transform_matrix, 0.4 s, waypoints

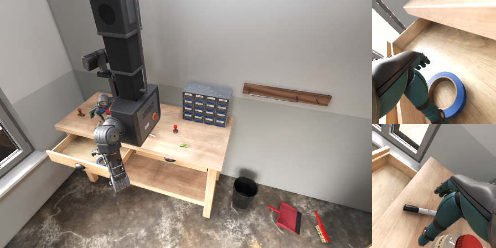R 503 -167 996, 0 0 -100, 100 0 0, 96, tips 15 -12 123, 21 106 124, 4 106 125, -13 107 122. L 368 44 782, -1 0 -100, -98 20 1, 96, tips 15 29 113, 21 -122 114, 4 -122 115, -13 -122 112. Base. Camera -610 875 2045, 24 -73 -64, -95 -31 0
right matrix: 0.000 1.000 0.000 0.503 1.000 0.000 0.000 -0.167 0.000 0.000 -1.000 0.996; gripper: 0.096; thumb: 0.015 -0.012 0.123; index: 0.021 0.106 0.124; middle: 0.004 0.106 0.125; ring: -0.013 0.107 0.122
left matrix: -0.202 -0.979 -0.008 0.368 -0.979 0.202 -0.005 0.044 0.006 0.007 -1.000 0.782; gripper: 0.096; thumb: 0.015 0.029 0.113; index: 0.021 -0.122 0.114; middle: 0.004 -0.122 0.115; ring: -0.013 -0.122 0.112
base: 0.000 0.000 0.000

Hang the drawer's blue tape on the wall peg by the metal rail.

left matrix: -0.187 -0.982 -0.011 0.369 -0.982 0.187 -0.004 0.044 0.006 0.010 -1.000 0.735; thumb: 0.015 0.025 0.116; index: 0.021 -0.113 0.120; middle: 0.004 -0.114 0.122; ring: -0.013 -0.114 0.118
